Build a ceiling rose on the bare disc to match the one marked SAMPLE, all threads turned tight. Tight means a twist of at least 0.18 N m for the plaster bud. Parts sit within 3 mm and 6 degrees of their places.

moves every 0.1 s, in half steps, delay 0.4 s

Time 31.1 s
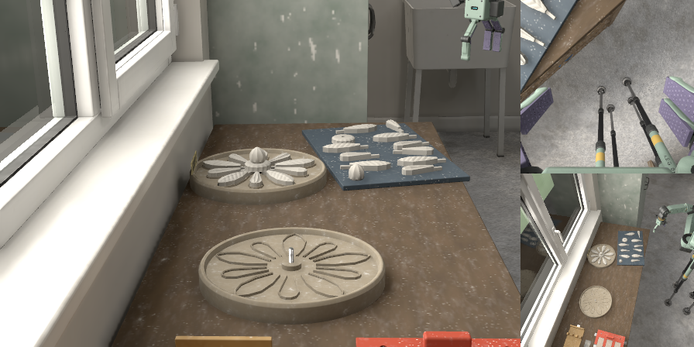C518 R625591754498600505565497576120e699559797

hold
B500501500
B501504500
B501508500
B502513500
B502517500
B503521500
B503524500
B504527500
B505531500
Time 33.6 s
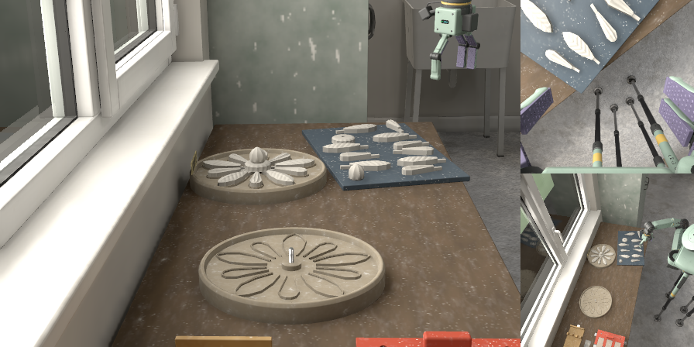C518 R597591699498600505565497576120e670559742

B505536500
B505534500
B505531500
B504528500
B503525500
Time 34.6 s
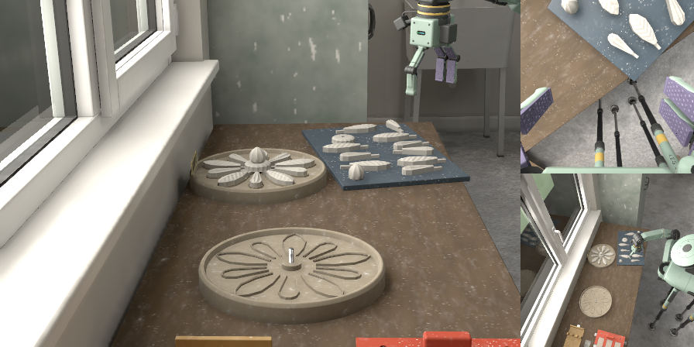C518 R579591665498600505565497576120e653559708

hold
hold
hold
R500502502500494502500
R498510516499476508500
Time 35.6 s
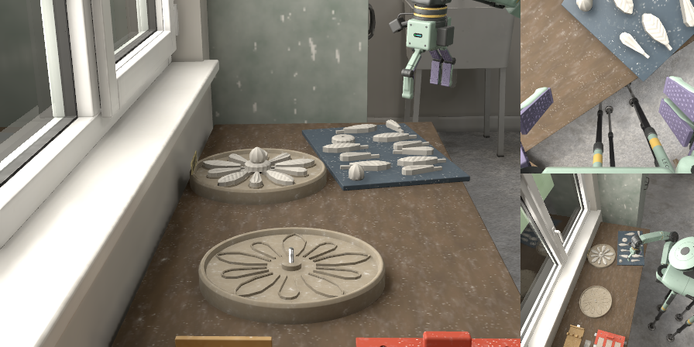C518 R577592661496600505560499580120e651562704

R504578532509458519460
R502546514505482507460
R500518502504496501460
R500506500502500500467
hold
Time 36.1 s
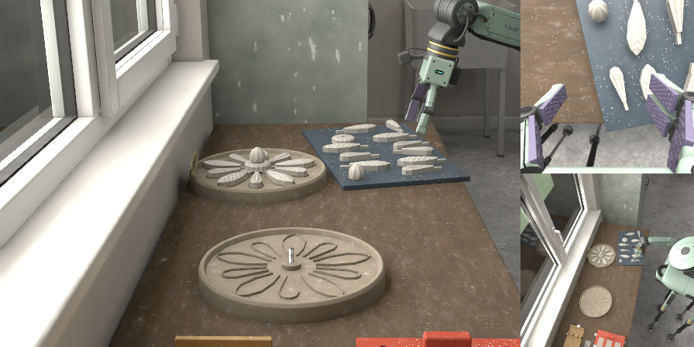C518 R577615676470595497500503600091e675590706

hold
hold
R492504501500498500500
R482512504
R480528505500496500500
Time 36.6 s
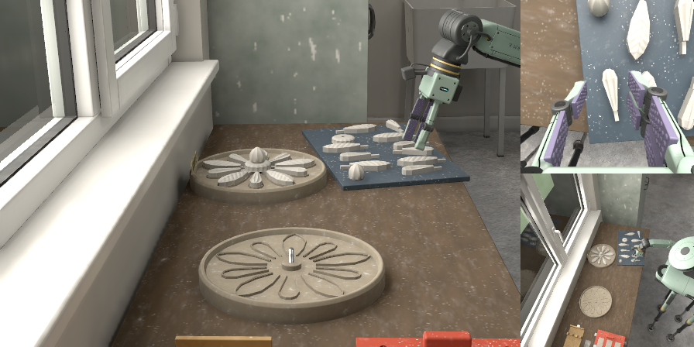C518 R577621678467594497491500600045e678597705

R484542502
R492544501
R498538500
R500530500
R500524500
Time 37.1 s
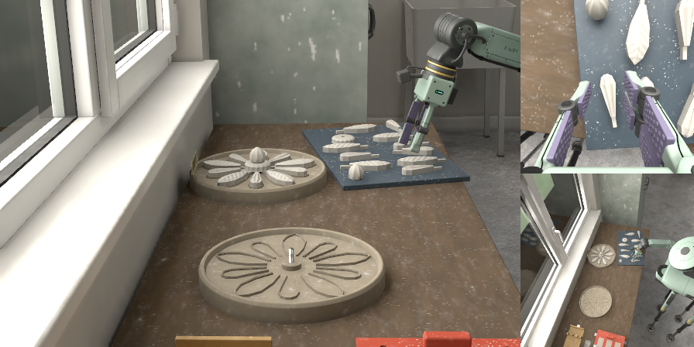C518 R575624679467594497490500599039e676598706

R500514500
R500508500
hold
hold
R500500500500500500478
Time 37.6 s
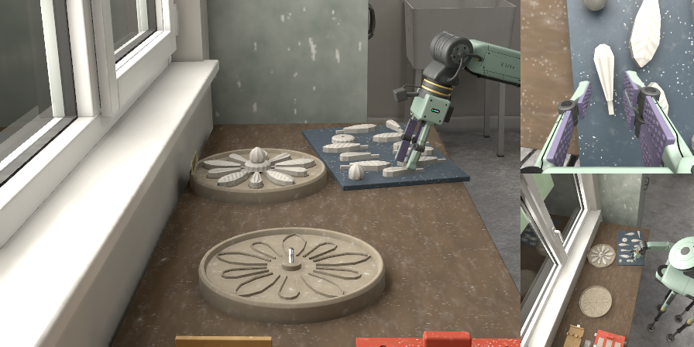C518 R573633679467594496489500599039e676603706

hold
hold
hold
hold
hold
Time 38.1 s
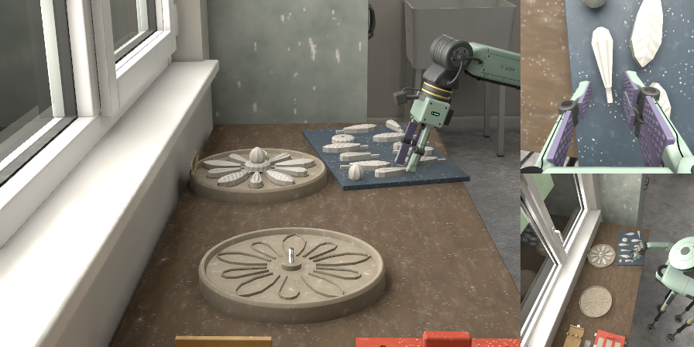C518 R573634679467594497489500599037e676604705

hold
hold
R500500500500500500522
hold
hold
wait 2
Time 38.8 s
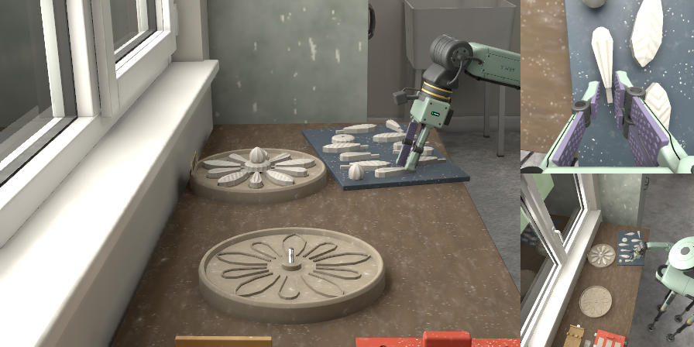C518 R573634679467594497489500599017e676604705

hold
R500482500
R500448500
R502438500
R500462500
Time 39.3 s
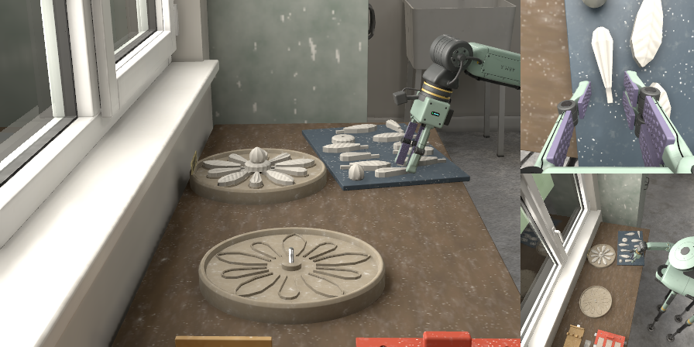C518 R573634679467594497489500599039e676604705

R500486500
R500498500
R500500500
hold
hold
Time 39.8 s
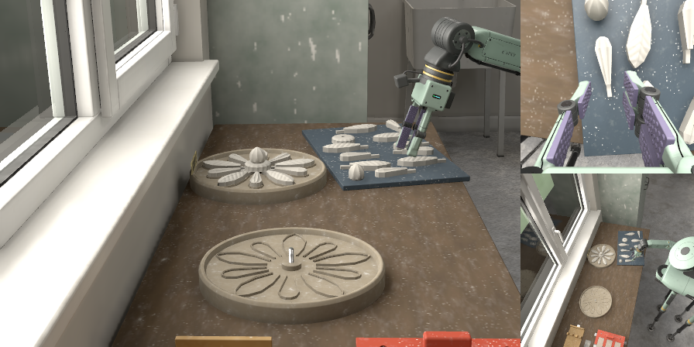C518 R574625679467594497489500599039e675598706

hold
R496500499
R475500495
R452500490500502502495
R433500485
R431500483500502502500
R452500488
